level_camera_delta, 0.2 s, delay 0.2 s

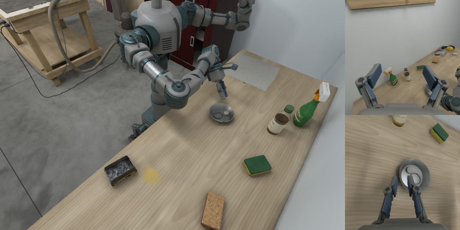R 269 656 670, 37 74 -56, -52 -34 -78, 24. L 377 261 827, 27 7 -96, -94 24 -25, 96. Base. Camera 1632, 1 77 63, 100 -1 0

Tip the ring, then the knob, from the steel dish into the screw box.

R505510496 L500500500500500500500
